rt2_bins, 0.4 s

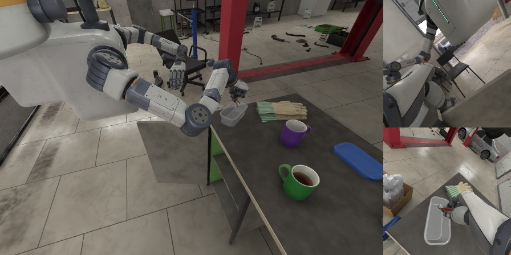R 529 -47 464, -3 10 -100, 97 26 0, 0, tips 16 53 123, 16 69 125, 6 45 63, -10 43 56, -22 41 51. L 286 152 476, -21 -45 -87, 37 79 -50, 50, tips 15 -14 124, 21 -79 125, 4 -79 125, -12 -80 122, -27 -82 109. Camera 165 -668 922, 17 72 -67, 96 -28 -5

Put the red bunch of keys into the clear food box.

0 127 128 99 128 128 133 255 128 128 128 128 128 128 128 128 128 128 128 128 128 128 128 128 128 128 128 128 128 123 128 128 128 128 128 128 128 128 128 128 128 128 128 128 128
